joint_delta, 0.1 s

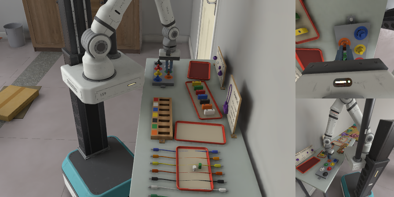R joints -85 33 128 0 19 123, 99 402 63, 0 -1 -100, -62 -79 0, 9. Torso joints 522. Base. Camera 1222 -523 846, -68 47 -56, 57 82 0

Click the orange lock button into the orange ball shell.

R499517498499484501491
